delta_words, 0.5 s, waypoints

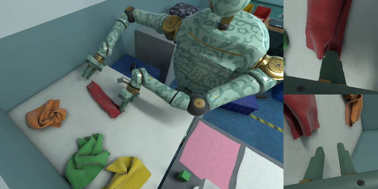R -323 575 569, -56 51 -65, -37 -86 -35, 25. L -86 609 362, -45 78 -43, 56 62 55, 0. Base. Camera 1405, 3 79 61, 100 -4 0

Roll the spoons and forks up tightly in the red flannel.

R right 6 up 21 away 1 tipaway 0 close 5 L right 17 down 2 away 2 tipaway 1 tipright 1 B500500500
